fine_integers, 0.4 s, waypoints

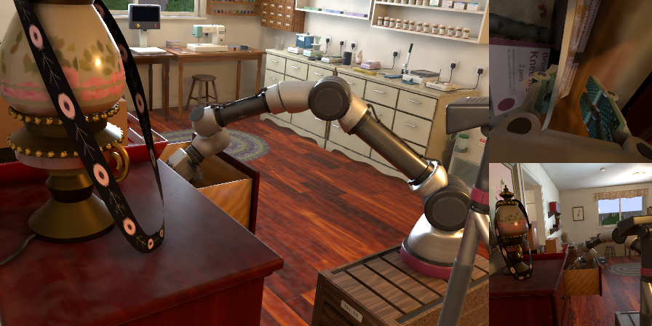R 822 530 965, 9 76 -64, 0 65 76, 45. Camera -382 1047 1579, 76 -53 -36, -55 -83 6
82237,53036,96536,589,27740,12864,4487

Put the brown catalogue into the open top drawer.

82246,52964,95685,591,27977,12379,9889
